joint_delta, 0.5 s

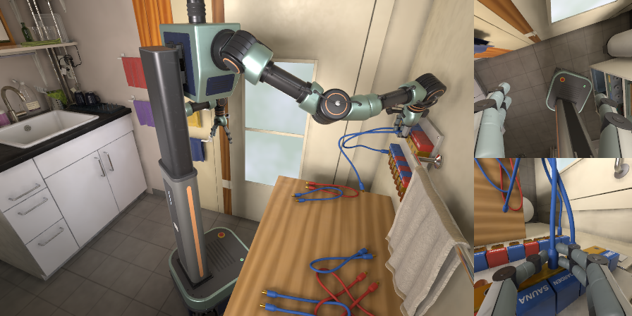R joints 42 44 53 59 -85 -60, 624 -537 1121, 44 29 -85, 68 51 52, 10, tips 0 -14 144, 12 12 146, -12 13 146. L joints -27 6 122 5 -95 107, 271 257 892, 0 0 -100, 25 -97 0, 126, tips 0 75 145, 12 -74 147, -12 -74 147. Torso joints 879. Base. Camera -400 -880 1523, 49 71 -51, 82 -58 -2

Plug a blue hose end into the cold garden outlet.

R482510528520491515490t500532480i500473486m500473486 L497501502500501501500 B501499500
